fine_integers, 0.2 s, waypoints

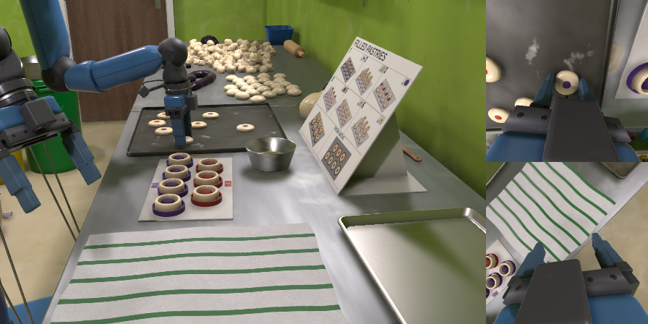R 395 -478 171, 50 -27 -82, -48 -88 0, 94. L 449 168 22, 7 -1 -100, -12 -99 0, 48. Base. Camera 681 -1099 456, -5 93 -37, 100 5 -1
39455,-47846,17090,27787,-7085,8623,9400,44872,16764,2203,31293,-1962,1032,4780,0,0,0

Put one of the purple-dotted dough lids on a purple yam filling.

39455,-47847,17090,27788,-7085,8623,9400,44876,16761,2451,31292,-1963,1033,4751,1,-15,-2
